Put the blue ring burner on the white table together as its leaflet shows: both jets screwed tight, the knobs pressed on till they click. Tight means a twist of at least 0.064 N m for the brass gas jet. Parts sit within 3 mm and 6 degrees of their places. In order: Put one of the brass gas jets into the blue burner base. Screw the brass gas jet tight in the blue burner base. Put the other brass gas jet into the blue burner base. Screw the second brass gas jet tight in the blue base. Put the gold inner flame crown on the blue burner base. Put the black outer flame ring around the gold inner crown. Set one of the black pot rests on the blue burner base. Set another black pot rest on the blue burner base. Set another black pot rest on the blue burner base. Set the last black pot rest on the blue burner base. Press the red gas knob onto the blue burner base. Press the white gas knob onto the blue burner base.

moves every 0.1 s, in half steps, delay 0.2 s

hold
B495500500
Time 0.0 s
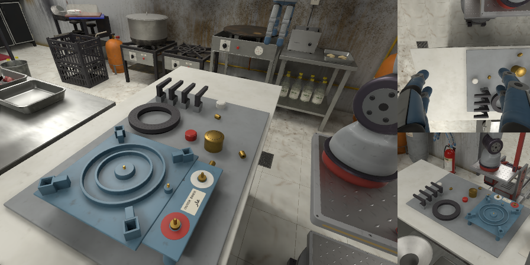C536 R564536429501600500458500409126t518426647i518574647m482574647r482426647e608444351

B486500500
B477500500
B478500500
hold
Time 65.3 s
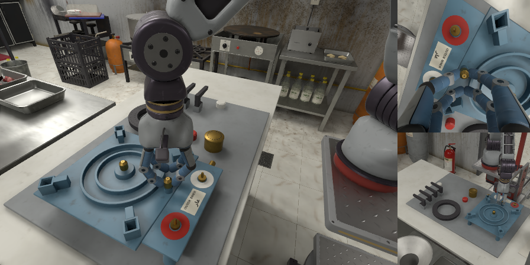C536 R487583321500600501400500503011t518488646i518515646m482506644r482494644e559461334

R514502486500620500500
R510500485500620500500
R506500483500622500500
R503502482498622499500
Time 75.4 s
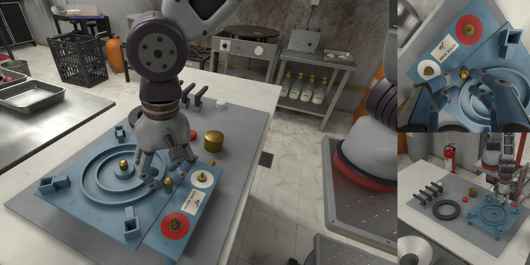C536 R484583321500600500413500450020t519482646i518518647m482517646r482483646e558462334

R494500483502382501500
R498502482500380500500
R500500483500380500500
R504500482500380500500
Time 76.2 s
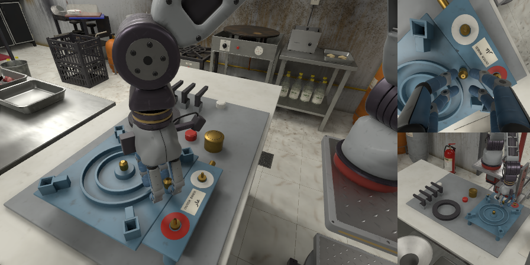C536 R483583314500600500558500419020t519482646i518518647m482517646r482482646e556464331

R515500495502388501500i500495500
R511500498502428501500t500505500i500495500m500496500r500505500
R506500500500470500500t500501500i500498499m500499500r500501500
Rt500506498i500492497m500494498r500506498
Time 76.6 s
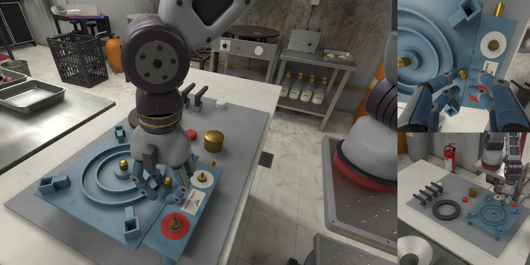C536 R485583312500600501599500487014t519485647i518515647m482515646r482486647e558462330

Rt499510495i500487494m500488495r500512495
Rt499513494i500483492m500486493r500514493
Ri500484493m500490495
Rt500513495i500483493m500491496r500509496
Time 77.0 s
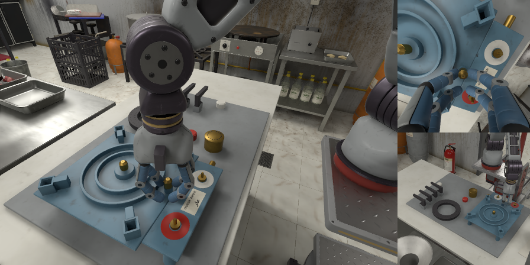C536 R486583312500600501600500500012t519486647i518513646m482509645r482492645e559462330

R496498500500526500500
R489498500500570500500
R485500505500604500500
R485500507500616500500
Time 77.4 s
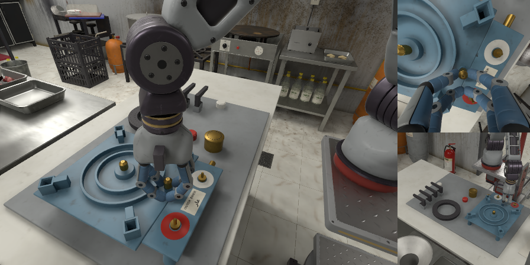C536 R486583312500600500600500494011t518486647i518513646m482506643r482494643e558462330

R485500511500618500500
R488500515498620499500
R492500516498620499500
R496500518500620500500
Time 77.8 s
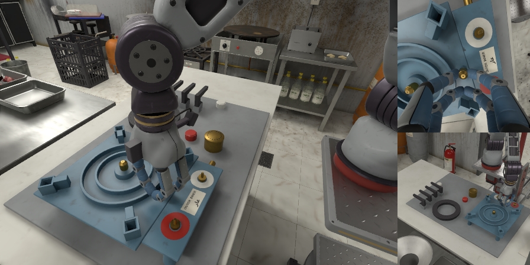C536 R483583314500600501568501427011t518486647i518513646m482506643r482495644e557463331

R499500519500620500500
R504500518500620500500
R506500517500618500500
R510500514500618500500
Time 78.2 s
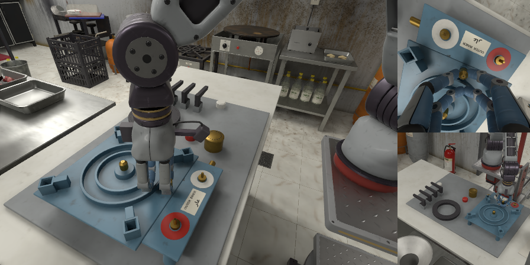C536 R482583317500600500491500400011t518486647i518513646m482506643r482495644e556464332

R512500513500620500500
R515500510498620499500
R517500506498618499500
R518500503500618500500
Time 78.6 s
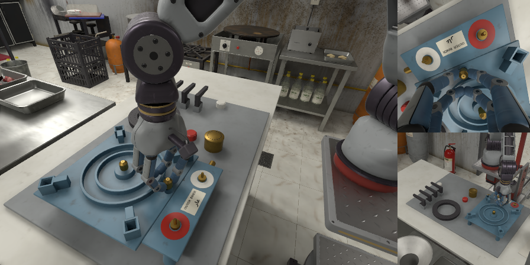C536 R483583320500600501420500440011t518487647i518513646m482506643r482495644e557463334

R519500501500620500500
R518500496500620500500
R518500492498620499500
R515500489498618499500
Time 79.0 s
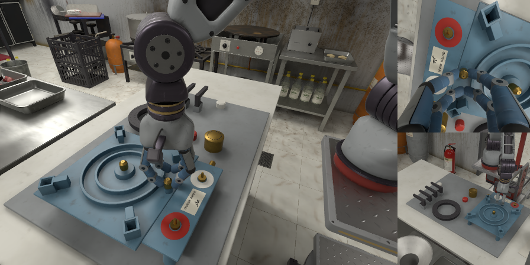C536 R487583321500600500402499519011t518487647i518513647m482506643r482495644e560461334

R511500487500618500500
R508500484500618500500
R506500483500620500500
R503500482498620499500
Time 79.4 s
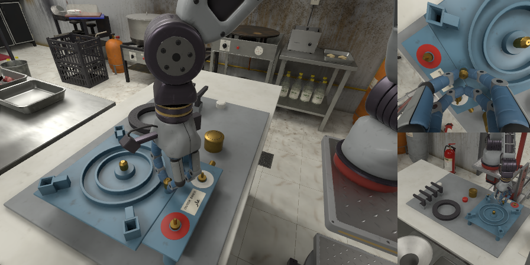C536 R490583319500600500448499585011t518487647i518513647m482506643r482495644e561460334

R498500482498620499500
R494500483498620499500
R491500484500620500500
R488500487500618500500
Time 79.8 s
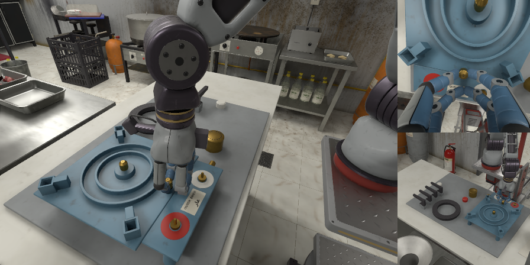C536 R490583316500600500528500596011t519486647i518513647m482506643r482495644e562460332

R490500492500594500500
R495500496498550499500i499483493
hold
Ri499483493
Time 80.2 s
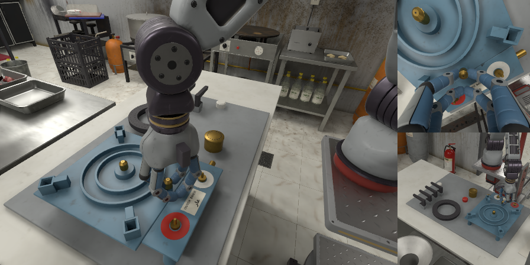C536 R488583313499600501588500548011t518486647i518513646m482506643r482495644e560461331

Ri499483493
R502500501500492500500t500510496i499487495m500494497r500507497
R507500503500454500500t500503499i500496499m500498499r500502499
R512498509502410501500t500499500i500501500m500501500r500499500
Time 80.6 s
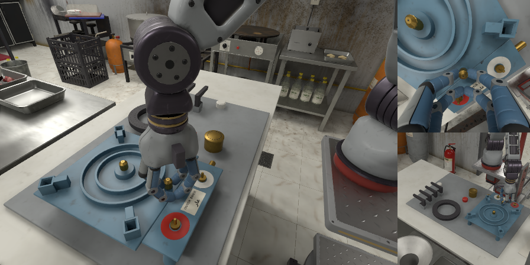C536 R488583313500600500591500542011t518486647i518513646m482506643r482495644e560461331

R513498511502386501500
R510500514500382500500i500501500m500501500r500499500
R506500517500382500500t500499500m500501500r500499500
R503500520500380500500t500497500i500502500m500503500r500497500
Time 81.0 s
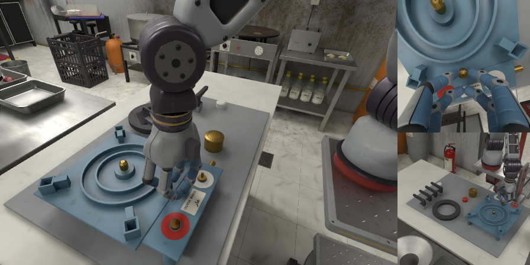C536 R490583314500600501558500581014t519484647i518515647m482508644r482493644e561460331

R499500519502380501500t500496500i500503500
R496500518502380501500t500498500
R493500514500382500500m500505501r500494501
R488500515500382500500m500506502r500493502
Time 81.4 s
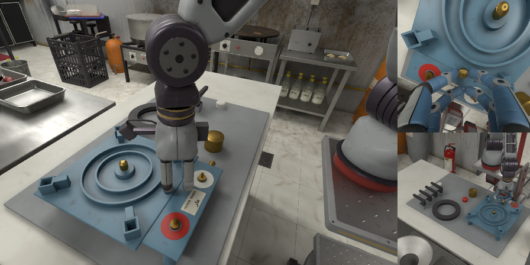C536 R491583318500600500479500598018t519482647i518517647m482510644r482491644e562460333

R485500511500380500500m500506502
R484498509502380501500m500504502r500496502
R483500504502380501500
R482500502500382500500r500498501
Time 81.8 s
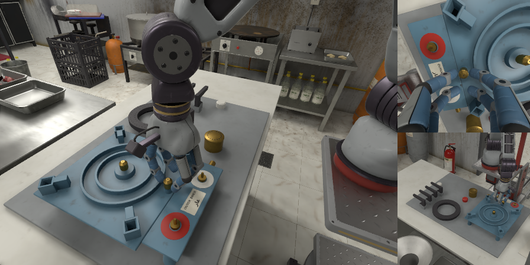C536 R488583321500600500413500550021t519481647i518518647m482515645r482485645e561460334

R482500497500382500500m500501500
R483500494500380500500m500501500
R485500490502380501500
R486500486502380501500
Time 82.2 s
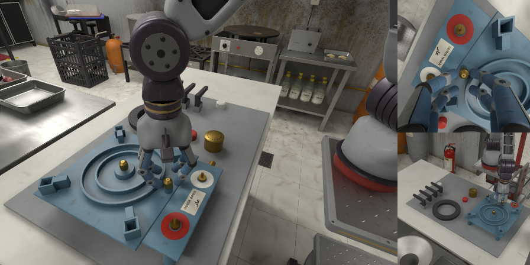C536 R485583321500600500405500470021t519481647i518518647m482517646r482483647e558462334

R489500483500382500500
R494500483500382500500
R497500484500382500500
R500500483502380501500
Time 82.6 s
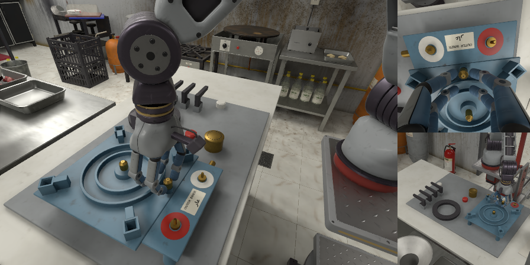C536 R482583319500600500459500409021t519481647i518518647m482518646r482482647e556463333

R504502482500380500500
R509500482500380500500
R512500485500382500500
R513500488502382501500t500503500i500497500m500499501r500502500
